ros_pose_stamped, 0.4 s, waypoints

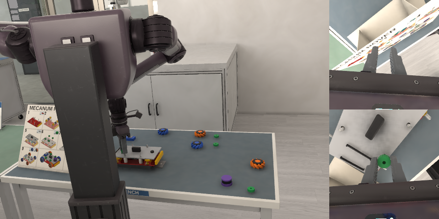R 247 -16 891, 0 0 -100, -89 -47 0, 24. L 373 274 1132, 0 0 -100, -84 -54 0, 22. Base. Camera -988 -319 1482, 94 8 -32, 6 -99 -9
right_pose: {position: {x: 0.2472, y: -0.0156, z: 0.8910}, orientation: {x: 0.856, y: -0.517, z: 0.000, w: 0.002}}
right_gripper: {position: 0.0239}
left_pose: {position: {x: 0.3732, y: 0.2740, z: 1.1320}, orientation: {x: -0.878, y: 0.479, z: -0.001, w: 0.000}}
left_gripper: {position: 0.0220}
base: {forward: 0.0000, left: 0.0000, turn_left: 0.000}

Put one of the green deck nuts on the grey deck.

right_pose: {position: {x: 0.2460, y: -0.0158, z: 0.8890}, orientation: {x: 0.980, y: -0.200, z: -0.003, w: -0.001}}
right_gripper: {position: 0.0003}
left_pose: {position: {x: 0.3733, y: 0.2729, z: 1.1322}, orientation: {x: -0.877, y: 0.480, z: 0.000, w: 0.001}}
